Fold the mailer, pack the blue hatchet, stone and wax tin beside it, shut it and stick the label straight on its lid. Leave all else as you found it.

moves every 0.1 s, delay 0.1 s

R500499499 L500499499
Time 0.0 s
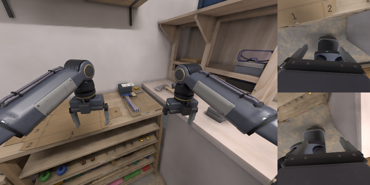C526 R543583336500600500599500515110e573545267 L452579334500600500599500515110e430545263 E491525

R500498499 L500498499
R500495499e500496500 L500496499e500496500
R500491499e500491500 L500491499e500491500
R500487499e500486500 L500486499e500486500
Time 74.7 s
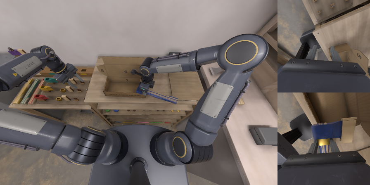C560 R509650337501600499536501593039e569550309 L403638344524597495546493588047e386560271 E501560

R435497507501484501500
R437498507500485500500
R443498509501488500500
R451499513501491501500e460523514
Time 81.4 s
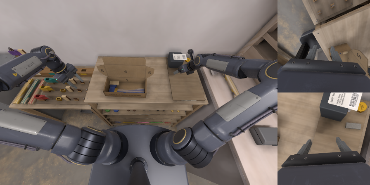C560 R582650384486588545595500530086e602556292 L403638344524597495546493588047e386560271 E501560

R553503539504510501500e516532517
R551504537504509501500
R541508533503507500500
R532512530502506500500
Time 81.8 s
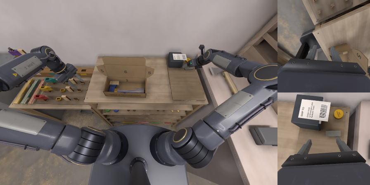C560 R603652400491586550598500518086e608569299 L403638344524597495546493588047e386560271 E501560

R516513521502504500500
R505510511
R500506504
R499502501
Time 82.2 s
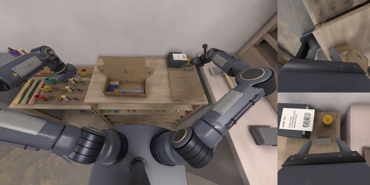C560 R612657409493585553599500512086e609578305 L403638344524597495546493588047e386560271 E501560

R499500500
hold
hold
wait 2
R499499499
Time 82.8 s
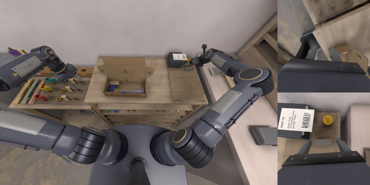C560 R612658410494585553599500512086e609579306 L403638344524597495546493588047e386560271 E501560

hold
R499499499
hold
hold
R498507501
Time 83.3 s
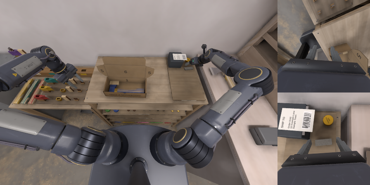C560 R612658410494585553599500512086e609579306 L403638344524597495546493588047e386560271 E501560

R497515502500499500500
R497522502
R498523501
R498517499
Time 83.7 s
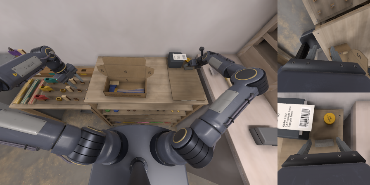C560 R611665411493585553599500513086e609582308 L403638344524597495546493588047e386560271 E501560

R499509499
R500503499
hold
hold
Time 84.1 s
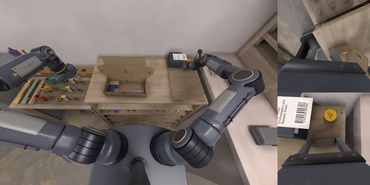C560 R610669411493585553599500513086e609585309 L403638344524597495546493588047e386560271 E501560

R500499499500500500480
hold
hold
hold
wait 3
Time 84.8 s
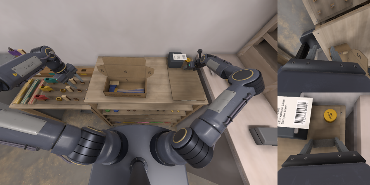C560 R610669411493585553599500513074e609585309 L403638344524597495546493588047e386560271 E501560

hold
R500494499
R500487498
R499474491
R498465481
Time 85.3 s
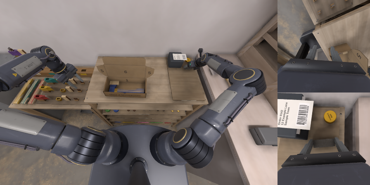C560 R610665411493585553599500513074e609584309 L403638344524597495546493588047e386560271 E501560

R496463466
R490470455499500500500
R476480452498501500500
R460490456497502500500
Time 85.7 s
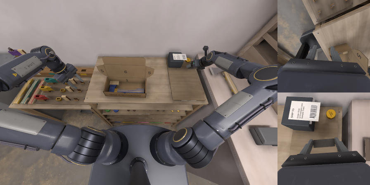C560 R607652396494585553599500512074e609568297 L403638344524597495546493588047e386560271 E501560

R450496460497502500500
R446497461497502500500e472467489
R446498461497502500500e469470490
R446498460497503500500
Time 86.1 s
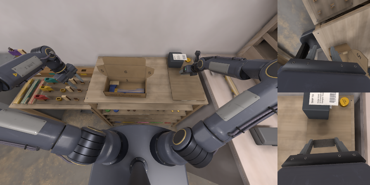C560 R587650380496587549600500509074e599552290 L403638344524597495546493588047e386560271 E501560

R446498460497503500500
R446497461497503500500
R446498461497502501500
R445498463497502501500
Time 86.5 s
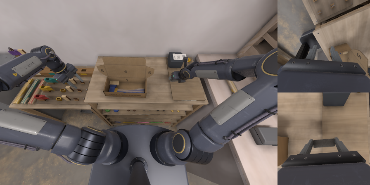C560 R565649364498589546600500505074e583541286 L403638344524597495546493588047e386560271 E501560

R442498470497503500500
R440498479497503500500e472495507
R437498489497503500500
R436499496497503501500
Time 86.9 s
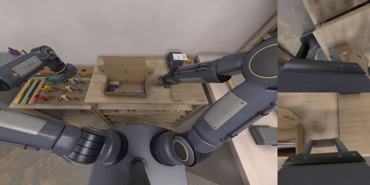C560 R541649353500591543600500501074e570536285 L404638344524597495546493588047e386560271 E501560

R433498499497502501500
R434499500497502501500
R437500505498502500500
R442504511499502500500
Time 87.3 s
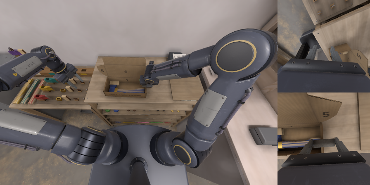C560 R513648353501592538600500498074e556537293 L404638344524597495546493588047e386560271 E501560

R455514517499501501500
R470525519
R485532518
R493532515
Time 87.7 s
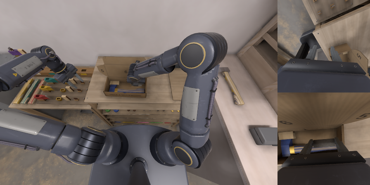C560 R496656360502593537600500496074e541545304 L404638344524597495546493588047e387560271 E501560

R498530511
R501525506e489516514
R502518503
R502511500500500500512
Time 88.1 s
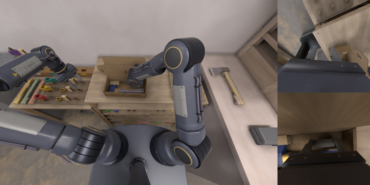C560 R495668364501593537600500496074e534552311 L404638344524597495546493588047e387560271 E501560

hold
R501500499
hold
hold
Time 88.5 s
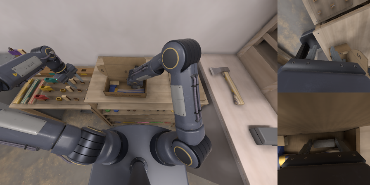C560 R495670364501593537600500496086e533554312 L404638344524597495546493588047e387560271 E501560

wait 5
R502500499
hold
hold
hold
R501492497 L496498499
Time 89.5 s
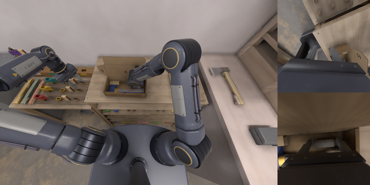C560 R495670364501593537600500496086e533554312 L404638344524597495546493588047e387560271 E501560

R501483495 L491498499
R501470490501501500500 L484498498499499500500
R502461486501501500478 L478497498
R508457481501499500500 L475497498500499499500
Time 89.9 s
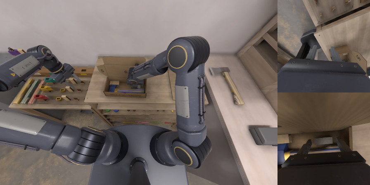C560 R495662362502593538600500495086e535550309 L399638344524597494546494589047e386561271 E501560

R519462480501496500500 L476497498
R536476484502491500500 L482497498
R551488489503488500500 L487498499
R559497495504487500500 L494499499
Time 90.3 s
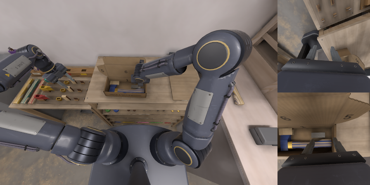C560 R506649355498592540600500504064e548540298 L389637344525597495545493589047e384563270 E501560

R560499500504486500500
R559501509504487501500
R560502516503488501500
R558503520503489501500
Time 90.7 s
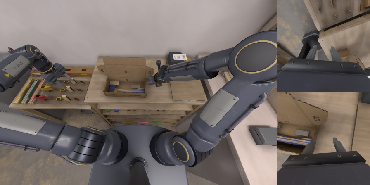C560 R530649357489589544597501523064e566537291 L388637344525597495545493589047e383563271 E501560

R557503522504489501500
R551504524503490500500
R545505526502491500500
R539507529502493500500 L501499499
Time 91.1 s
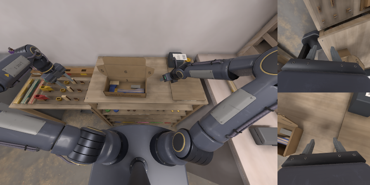C560 R551650367481587545593500537064e586543290 L388637344525597495545493589047e383563270 E501560

R536508532502494500500
R532508533502495500500
R531508533502495501500
R530507532502495501500
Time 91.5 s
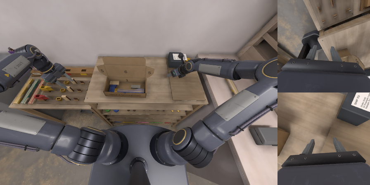C560 R565653381477586546589500545064e600556293 L388637343525597495545493589047e383563270 E501560

R530507532502495501500
R525506526501496500500
R517504518501497500500
R508501509
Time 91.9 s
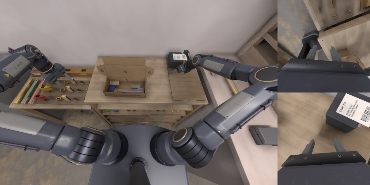C560 R576656393473585545586500551064e609569298 L388637343525597495545493589047e383563270 E501560

hold
hold
R500499499
hold
B501493500
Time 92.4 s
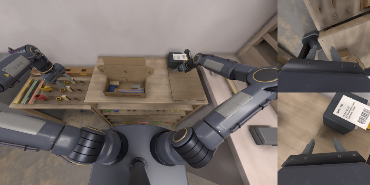C560 R577657394472585545586500552064e610572299 L388637343525597495545493589047e383563270 E501560

B504479500
B506463500
B508450500
B509444500
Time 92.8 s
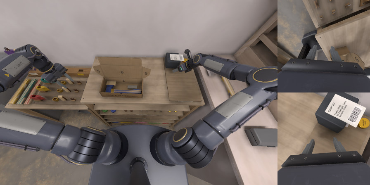C560 R578657394473585546586500552064e609572299 L389637344525597495545493589047e382563270 E501560

B510443500
B509447500
B507456500
B504470500
